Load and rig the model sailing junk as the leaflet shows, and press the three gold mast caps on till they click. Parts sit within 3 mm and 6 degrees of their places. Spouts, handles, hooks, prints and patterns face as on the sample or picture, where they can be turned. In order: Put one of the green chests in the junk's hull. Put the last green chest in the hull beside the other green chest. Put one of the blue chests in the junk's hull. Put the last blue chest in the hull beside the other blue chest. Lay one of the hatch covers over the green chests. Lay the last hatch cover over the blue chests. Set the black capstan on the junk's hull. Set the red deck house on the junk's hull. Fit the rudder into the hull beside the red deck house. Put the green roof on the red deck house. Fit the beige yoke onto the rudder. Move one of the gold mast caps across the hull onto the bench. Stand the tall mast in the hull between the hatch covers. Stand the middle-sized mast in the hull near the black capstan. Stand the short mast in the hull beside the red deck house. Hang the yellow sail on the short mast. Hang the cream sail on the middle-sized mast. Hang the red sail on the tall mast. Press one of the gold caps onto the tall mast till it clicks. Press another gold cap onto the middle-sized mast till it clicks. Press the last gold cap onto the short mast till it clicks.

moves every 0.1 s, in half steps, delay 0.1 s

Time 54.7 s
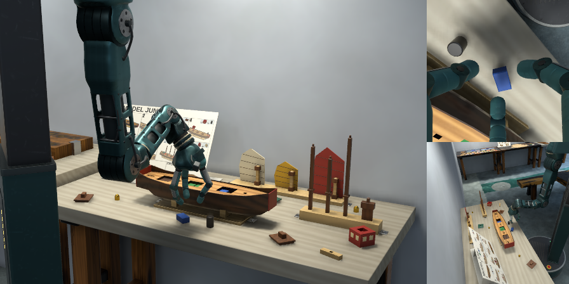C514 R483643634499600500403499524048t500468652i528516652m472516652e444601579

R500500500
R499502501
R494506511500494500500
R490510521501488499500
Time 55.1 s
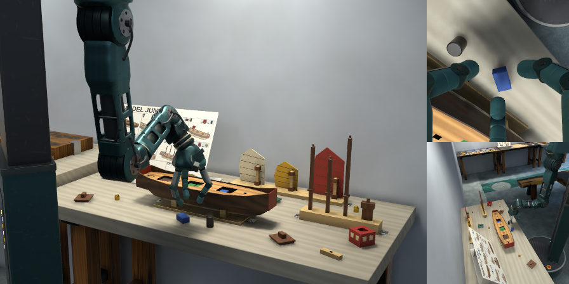C514 R483643635499600500403499524048t500468652i528516652m472516652e444601579

R484514532501482499500
R480518539500476500500
R477520542500474500500
R480522539500476500500
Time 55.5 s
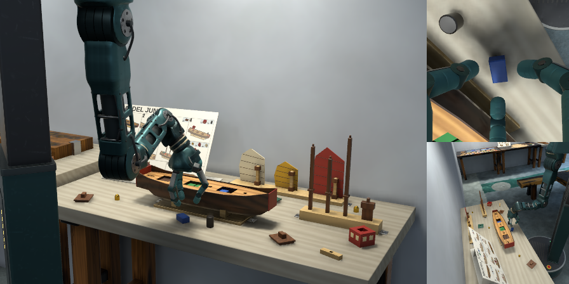C514 R480647642500600500400500509048t500468652i528516652m472516652e444601581

R484518532501480499500
R488514522501486499500
R494508511
hold
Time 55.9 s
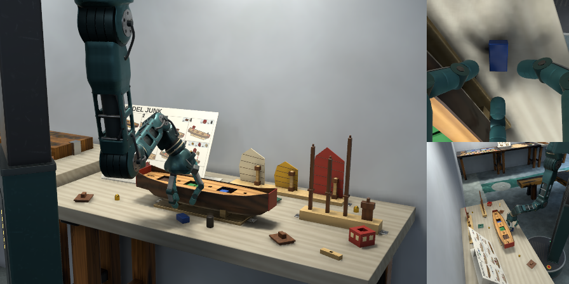C514 R477650648501600500400501497048t500468652i528516652m472516652e444601583

R499500501
hold
R500502500
R501514499
R500528497
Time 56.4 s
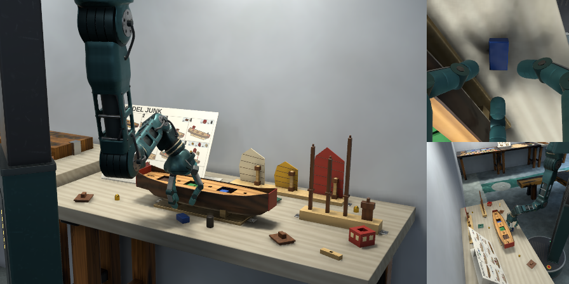C514 R476651648501600500400501497048t500468652i528516652m472516652e444600583

R499538499500502503500
R500540500
R500534500
R499526499
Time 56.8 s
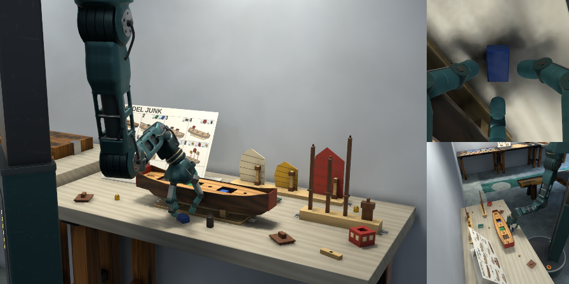C514 R476658648499600500400499498048t500468652i528516652m472516652e444601583

R500514500
hold
hold
Rt500503500i499499501m502499500
Rt500508500i494496501m507496500
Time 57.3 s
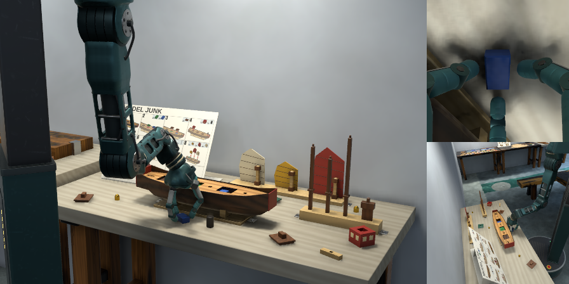C514 R476661648499600500400499498048t500468652i528516652m472516652e444601583

Rt500505500i495497500m504498500
Rt500504499i494497498m506497498
Rt500502500i498499500m502499500
Rt500504500i496498500m504498500
hold
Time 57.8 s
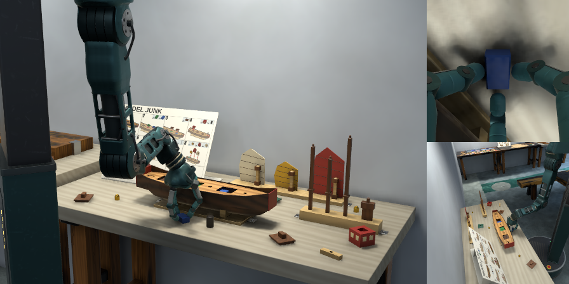C514 R476661648499600500400499498034t500475652i522513652m479512652e444601583

Rt500501500i499499500m501500500
Rt500504499i495497498m505497498
Rt500504498
Rt500505498i495497498m505497498
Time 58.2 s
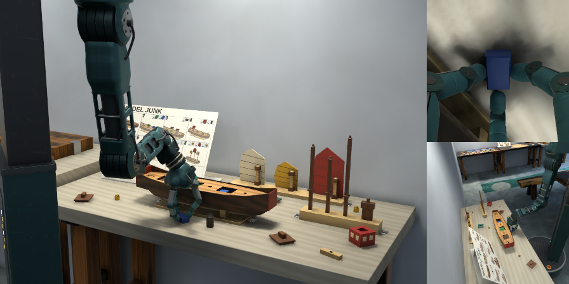C514 R476661648499600500400499498029t500477652i520512652m481511652e444601583

Ri495497498
hold
hold
R499484490500506500500
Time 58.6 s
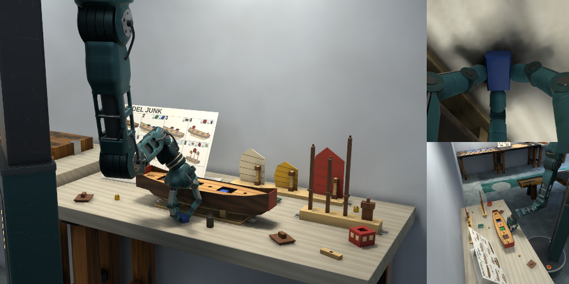C514 R476661648499600500400499498024t500479652i519511652m485508650e444601583

R499470479500512500500
R498460463500524503500
R501456455500534503500
R509452463500538503500
